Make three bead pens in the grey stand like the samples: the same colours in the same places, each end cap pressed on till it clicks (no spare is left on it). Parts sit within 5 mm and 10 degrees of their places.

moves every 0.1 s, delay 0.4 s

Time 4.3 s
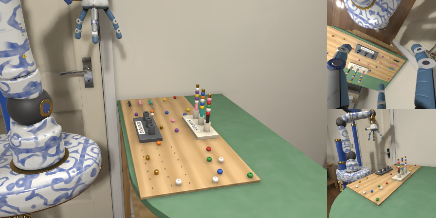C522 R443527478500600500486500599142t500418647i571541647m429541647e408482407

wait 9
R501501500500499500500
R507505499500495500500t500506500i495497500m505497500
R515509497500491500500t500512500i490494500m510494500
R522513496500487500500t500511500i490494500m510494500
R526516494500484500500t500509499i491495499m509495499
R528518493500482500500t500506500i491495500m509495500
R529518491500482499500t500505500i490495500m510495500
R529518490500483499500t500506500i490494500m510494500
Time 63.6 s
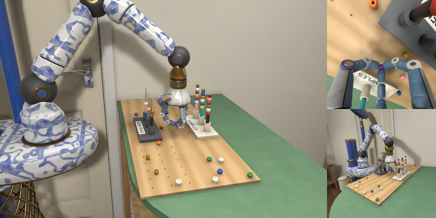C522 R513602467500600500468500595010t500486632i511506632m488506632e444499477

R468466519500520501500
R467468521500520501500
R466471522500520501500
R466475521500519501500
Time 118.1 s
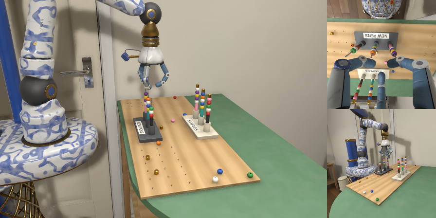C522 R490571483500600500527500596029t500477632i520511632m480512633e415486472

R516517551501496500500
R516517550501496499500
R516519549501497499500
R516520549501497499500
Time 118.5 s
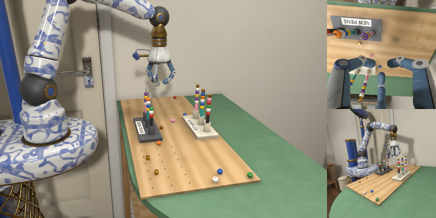C522 R496575501500600500523500597030t500477632i520511632m480512633e420491484

R517521548501497499500
R516522548501497499500e520535526
R516524548501497499500
R515525547500497499500
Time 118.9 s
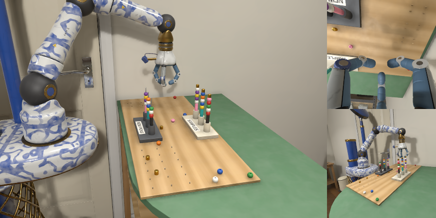C522 R503584525500600499518501598030t500477632i520511632m480512633e430504500

R515526543501497500500
R513528538501497500500
R510525527501497499500
R506519516
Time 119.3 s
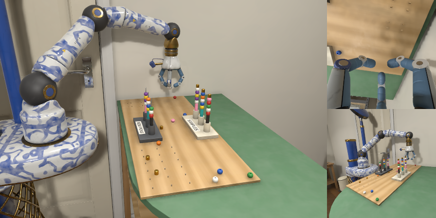C522 R510593545500600499513501599030t500477632i520511632m480512633e439520510

R503509507
R501503502
hold
hold
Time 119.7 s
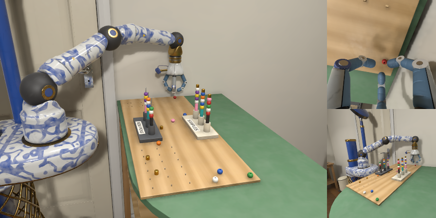C522 R514603558499600499510501600030t500477632i520511632m480512633e447533514

R501508500t500504500i498499500m502498500
R501515500t500506500i496498500m504497500
R501516499
R500510499t500504500i496498500m505498500
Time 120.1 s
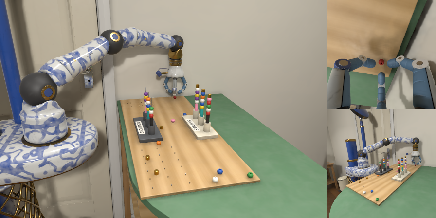C522 R514605560500600500509500600030t500477632i520511632m480512633e448536514

R500505500t500503500i496497500m505498500
Rt500503500i496497500m505498500
R500500500t500504500i496497500m504497500
R500499499t500504500i496498500m504497500
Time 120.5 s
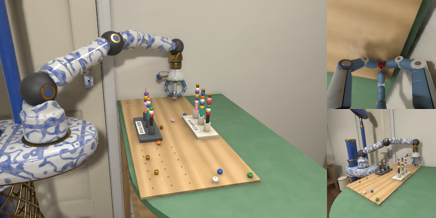C522 R515610560500600500509500600022t500482632i517510632m483509633e448537515

R500494498t500499500i499500500m502499500
R499489495t500500499i497499498m503499498
R496483483500501500500t500502498i495497496m505498496
R493481470500502500500t500502498i497498497m503499497e482465495
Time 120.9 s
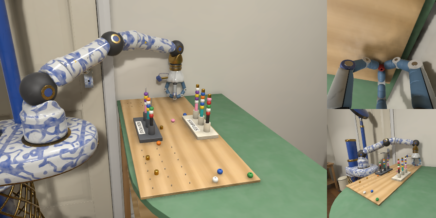C522 R515611560500600500509500600012t500486633i513507633m488507633e448537515

R490478459500502500500e478459491
R488478454500503500500t500502499m503499498
R488478452500503501500i497498498m503498498
R488477451499503501500
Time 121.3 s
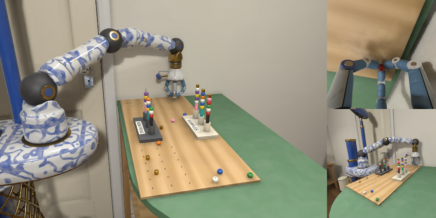C522 R514606555500600500510500599010t500486632i512507632m489506632e444528513

R488478451499503501500t500502499
R488479451499503500500e483471478
R488479450499503500500e483474478
R488479451499503501500
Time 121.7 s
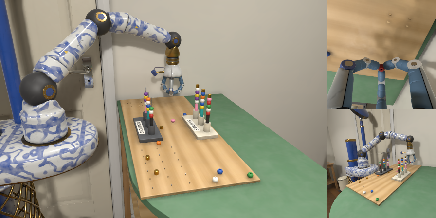C522 R510599539500600501513499599010t500486632i512507632m489506632e437515508

R488479450499503501500
R489480450499503500500
R488480450499503500500
R488480450499503501500
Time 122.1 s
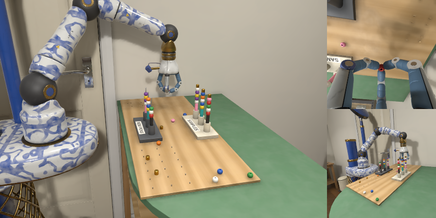C522 R504589516501600501518499598010t500486632i512506632m489506632e428499495

R488480450499503501500e486485473
R489481450499503501500e486487473
R488481450499503500500e486488471
R489482450499503500500
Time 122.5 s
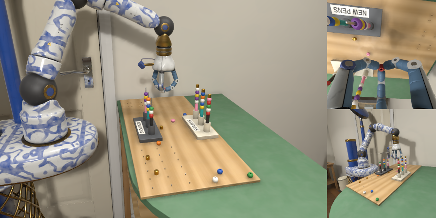C522 R500582498501600501522499598010t500486632i512506632m489506632e423492485

R489483451499503500500
R489486454499502501500
R491491464499502501500
R495496476
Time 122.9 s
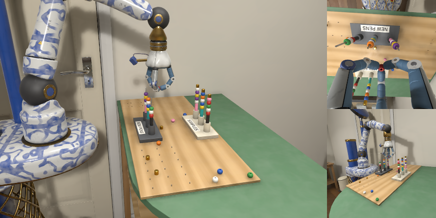C522 R494573474501600501526499597010t500486632i512506632m489506632e416485469

R498499489
hold
hold
hold
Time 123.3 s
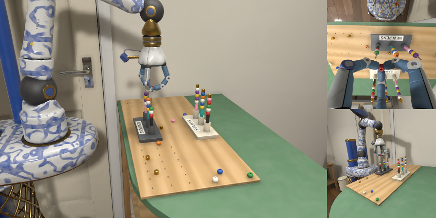C522 R490568458500600501529499596010t500486632i512506632m489506632e412483460

R501506500
R502513500
R502515501
R501513501
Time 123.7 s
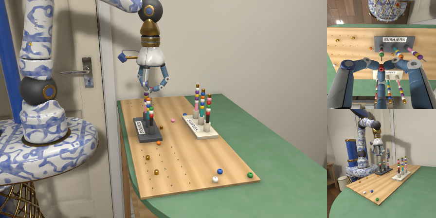C522 R490568456500600500529500596010t500486632i512506632m489506632e412483460

R500514500
R500516500
R500517500
R500515500
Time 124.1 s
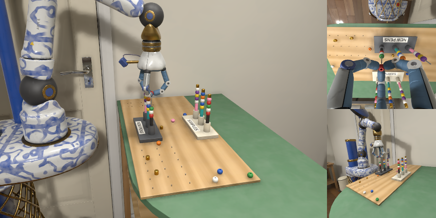C522 R490572456500600500529500596010t500486632i512506632m489506632e414483462

R500509500
R500503500
hold
hold
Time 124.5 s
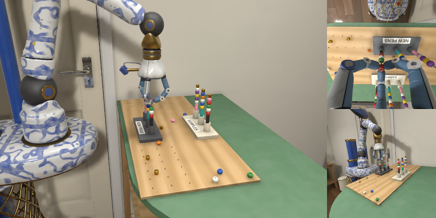C522 R490580456500600500529500596010t500486632i512506632m489506632e417485466

R500500500i498498499m503500499
Rt500501500i499499500m501500500
R500501500t500499500i501500500m499500500
Rt500498500i501501500m499500500
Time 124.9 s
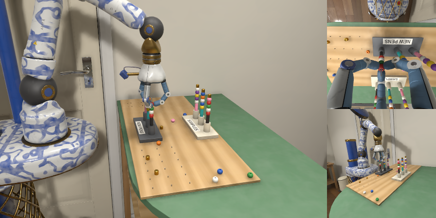C522 R490581456500600500529500596010t500486632i512506632m489506632e417485466

Rt500498500i502501500m498501500
R500498500t500497500i502502500m498501500
R500489500t500494500i505503500m494503500
R501479498t500494500i505504500m493504500
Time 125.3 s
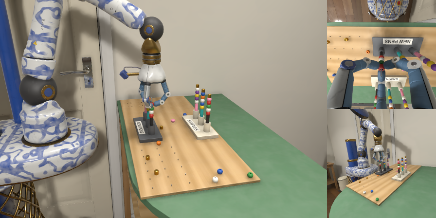C522 R490582456500600500529500596011t500486632i513507632m489507632e417485466

R508474487t500495500i505503500e500500499
R517477475
R526493465
R530510459
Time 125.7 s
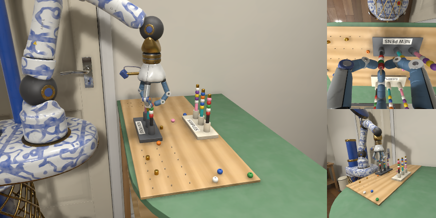C522 R490579456500600500529500596020t500481632i516509632m485508632e416484464

R532521456
R531524456
R530526457
R530527457e546527489
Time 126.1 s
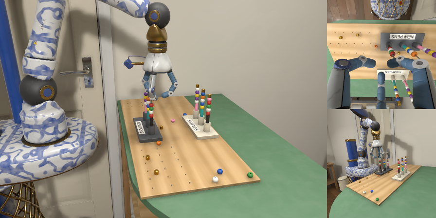C522 R498573445500600500529500596029t500477632i520511632m480511632e427488469

R531528457e545530484
R531528458e541531479
R530528458e537533474
R529528458
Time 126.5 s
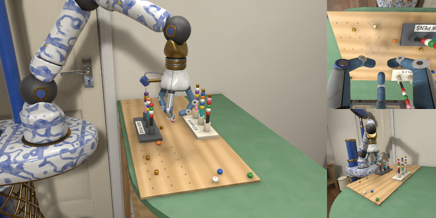C522 R511583427499600500529500596030t500477632i520511632m480511632e447499466

R529528459
R528526462
R522521470
R515514480
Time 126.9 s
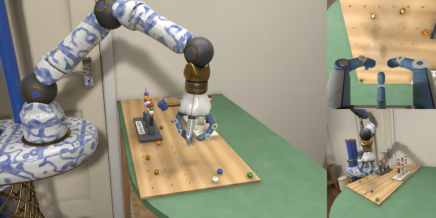C522 R524594409499600500529500596030t500477632i520511632m480511632e464513455

R508506490
R503502497
hold
hold
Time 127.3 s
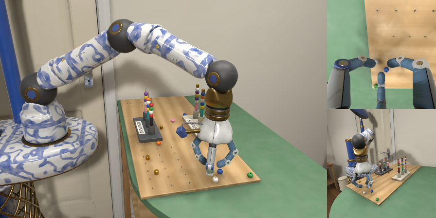C522 R534604395499600500529500596030t500477632i520511632m480511632e472526443

R500508500t500503500i498499500m503499500
R500515499t500506500i496498500m504498500
R500515499i496498500m504498500
R500511500t500504500i496498500m504498500
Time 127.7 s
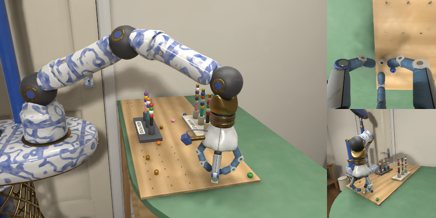C522 R536605394500600500530500596030t500477632i520511632m480511632e472527442

Rt500503500i496498500m504498500
Rt500503500i496498500m504498500
R500500500t500503500i496498500m504498500
R500499500t500504500i496497500m504497500
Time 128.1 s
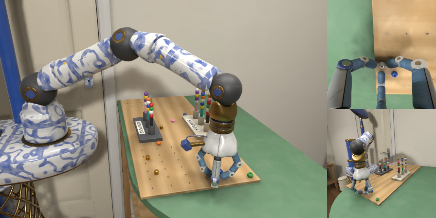C522 R536610393500600500530500596022t500482632i517510632m483509633e473528442

R499494501t500504500i496497500m504497500
R498488504t500500499i499499499m501499499e498495507
R492482514t500502497i496498496m504498496
R486479525i495498495
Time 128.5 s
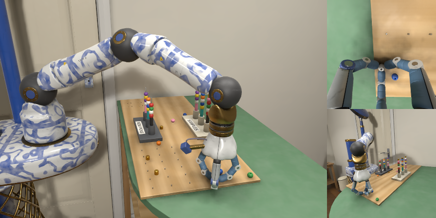C522 R536611394500600500530500596013t500485632i513508633m488507633e473529442

R480476534i496498497
R478475539t500502499
R477475542
R476475542e472471531
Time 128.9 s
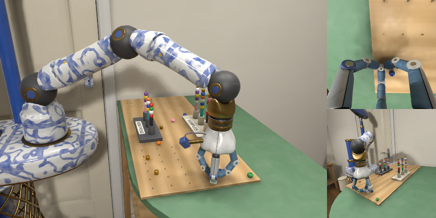C522 R534607396500600500530500596011t500486632i512507633m489506633e472526445

R475476542e470473529
R476477543e467474525
R476477543e465475521
R476478544e464477518
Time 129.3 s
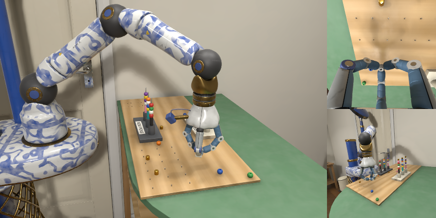C522 R526597411501600500529500596010t500486632i511507632m489506632e462511458

R475479544e463479514
R475480543e462481510
R476480544e461483506
R476481545e462484501
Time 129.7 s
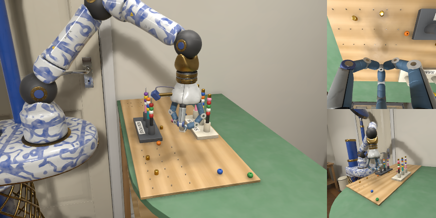C522 R515587429501600500530500596010t500486632i511507632m489506632e448500469

R475482545e463485497
R475483544e465487492
R475485545e468489488
R475487545e472491484
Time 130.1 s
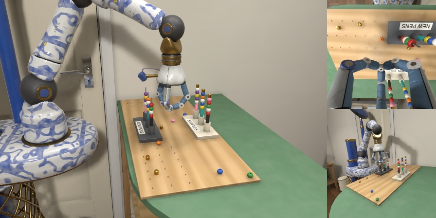C522 R505579447501600500529500596010t500486632i511507632m489506632e431491473

R476489544e478492483
R477492541e484495485
R482495532e490497489
R488498522e494499494
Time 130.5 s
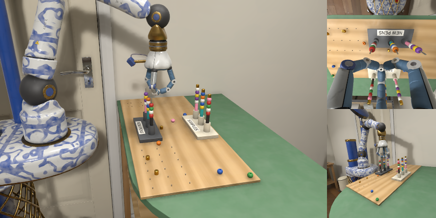C522 R493571469501600500529500596010t500486632i511507632m489506632e413484468

R494499510e498499498
Re499499500
R500500500
hold
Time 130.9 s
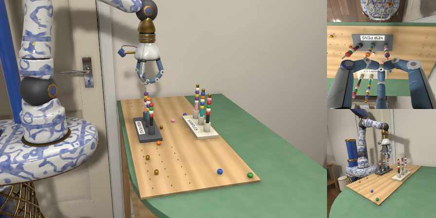C522 R484568484500600499529500596010t500486632i511507632m489506632e409483463

R501501500
R501507500
R501514500
R501516500
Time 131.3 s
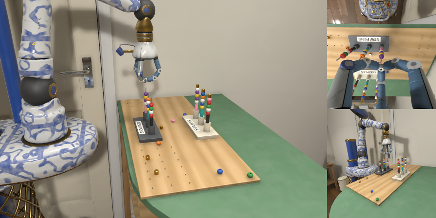C522 R483568485500600500529500596010t500486632i511507632m489506632e409483463

R500514500
R500514500
R500514500i497497498
R500509500
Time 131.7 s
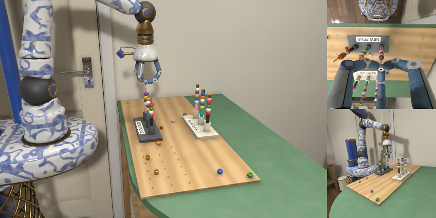C522 R483571485500600500529500596010t500486632i511507632m489506632e409483465

hold
hold
hold
R500500500i498498498m502499499
